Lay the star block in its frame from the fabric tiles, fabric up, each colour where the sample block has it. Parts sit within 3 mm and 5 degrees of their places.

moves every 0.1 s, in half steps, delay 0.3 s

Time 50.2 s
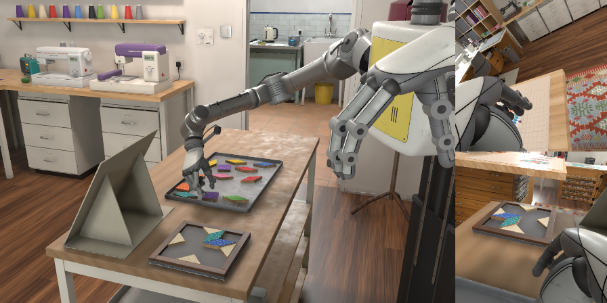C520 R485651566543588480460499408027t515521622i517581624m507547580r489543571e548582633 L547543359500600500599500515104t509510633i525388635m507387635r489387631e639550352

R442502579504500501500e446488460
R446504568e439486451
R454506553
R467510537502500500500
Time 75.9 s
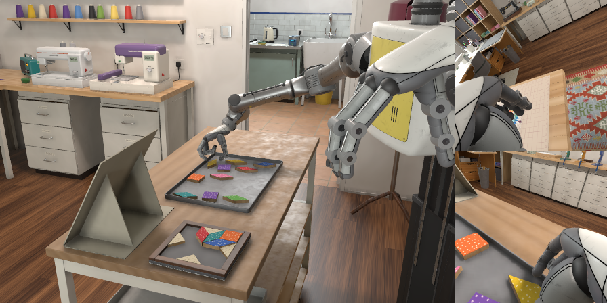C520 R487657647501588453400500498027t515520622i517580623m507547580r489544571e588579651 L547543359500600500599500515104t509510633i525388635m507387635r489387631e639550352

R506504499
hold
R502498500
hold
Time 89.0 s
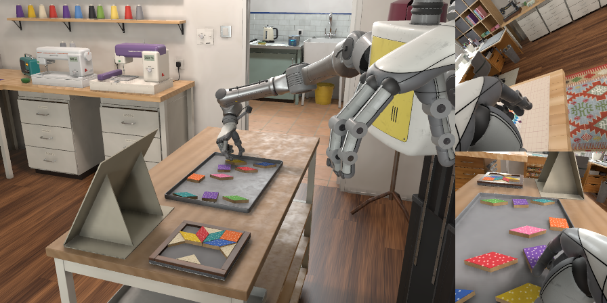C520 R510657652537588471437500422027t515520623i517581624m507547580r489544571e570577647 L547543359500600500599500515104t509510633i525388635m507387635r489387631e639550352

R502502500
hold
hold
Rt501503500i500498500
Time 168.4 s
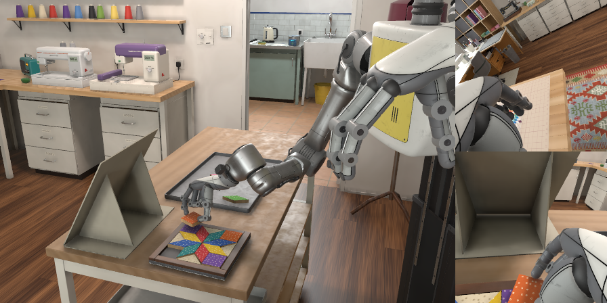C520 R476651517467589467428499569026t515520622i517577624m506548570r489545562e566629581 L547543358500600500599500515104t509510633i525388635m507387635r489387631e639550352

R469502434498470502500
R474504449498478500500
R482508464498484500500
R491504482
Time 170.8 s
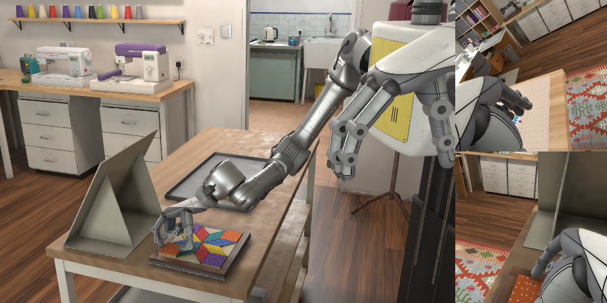C520 R465656488482587454407500537026t515520622i517577624m506548570r489545562e552624571 L547543358500600500599500515104t509510633i525388635m507387635r489387631e639550352

Rt500499500i500499500
Ri500501500
Rt500499500
Rt500498501i500504500m500500502r500500501
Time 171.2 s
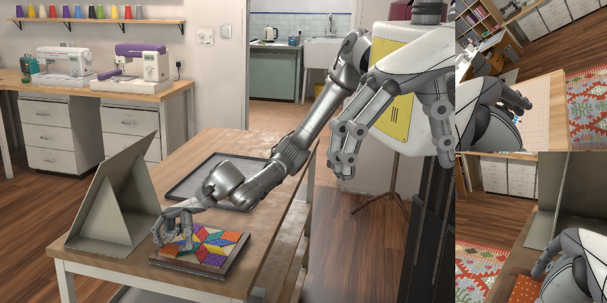C520 R465656488482587454407500537026t515520622i517577624m506548570r489545562e552624571 L547543358500600500599500515104t509510633i525388635m507387635r489387631e639550352

Ri499505500m500499506r500499505
Rt500499500m500500507r500499506
Rm500500506r500499506
R502490502m500500504r500499504
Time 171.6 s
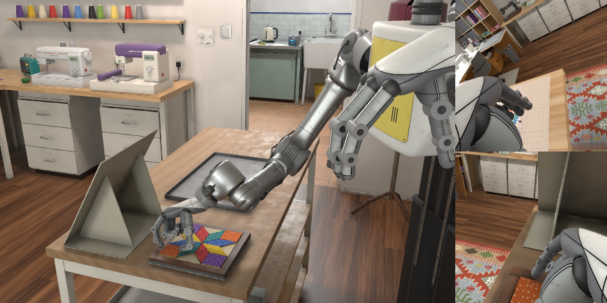C520 R465656488482587454407500537028t515519622i517579624m506548570r489545562e552624571 L547543358500600500599500515104t509510633i525388635m507387635r489387631e639550352

R502474502m500499503e487492502
R508458503500502500500e487492502
R517444507500506500500m500500501r500500501e494496499
R534436512500510500500e504504499
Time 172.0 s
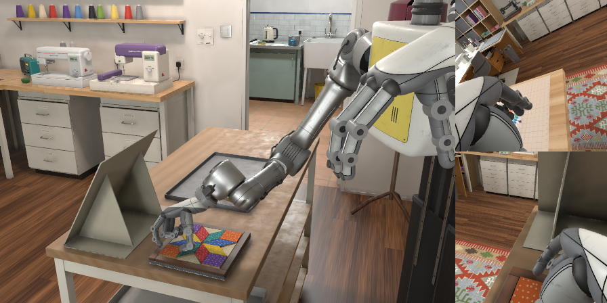C520 R465655488482587454407500538030t514518622i516583624m506547578r489544570e552624571 L547543358500600500599500515104t509510633i525388635m507387635r489387631e639550352

R558434518502512500500e516510499
R577438523502514498500e529516499
R589444527502514498500e535518500
R594452530502512498500e540520501
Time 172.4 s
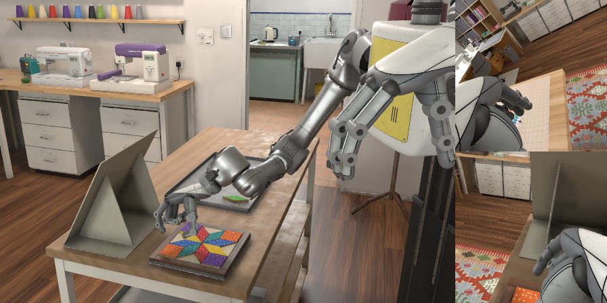C520 R468644490479587455409500541030t514518622i516583624m506547580r489543571e552623572 L547543358500600500599500515104t509510633i525388635m507387635r489387631e639550352

R596458531502510498500e543520499
R596464531502510498500e545518498
R598468531502510498500e545518496
R593472528502510498500e541516495
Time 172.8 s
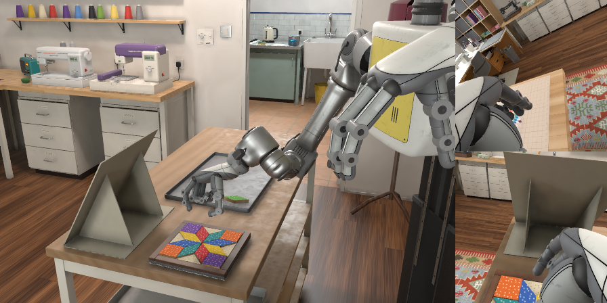C520 R486632495475587458414500550030t514518622i516583624m506547580r489543571e560627573 L547543358500600500599500514104t509510633i525388635m507387635r489387631e639550352

R581476526502508498500e536512494
R565482521500506498500e529510495
R552488517500504498500e521508495
R534492512e513504494
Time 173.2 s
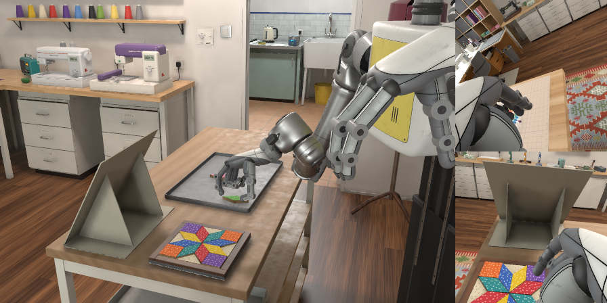C520 R506625502472588461418499557030t514518622i516583624m506547580r489543571e570631574 L547543358500600500599500514104t509510633i525388635m507387635r489387631e639550352

hold
R504498503
hold
hold
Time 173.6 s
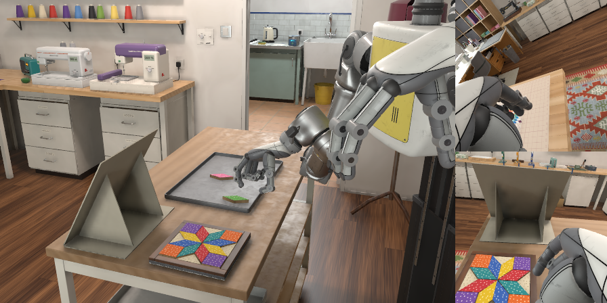C520 R517622506471588462420499559030t514518622i516583624m506547580r489543571e575633574 L547543358500600500599500514104t509510633i525388635m507387635r489387631e639549352

hold
hold
hold
hold
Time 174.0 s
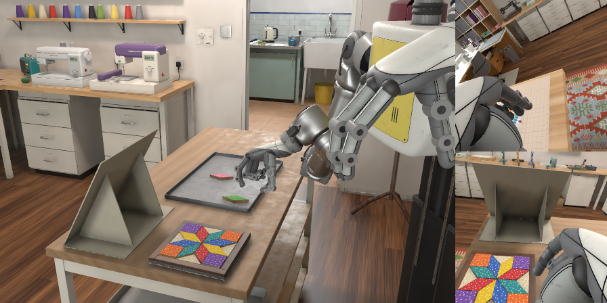C520 R518622506472588462419500559030t514518622i516583624m506547580r489543571e575633574 L547543358500600500599500515104t509510633i525388635m507387635r489387631e639549352

hold
hold
hold
hold
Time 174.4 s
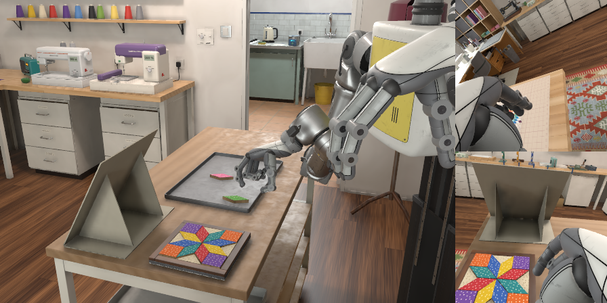C520 R518622506472588462419500559030t514518622i516583624m506547580r489543571e575633574 L547543358500600500599500515104t509510633i525388635m507387635r489387631e639550352

done
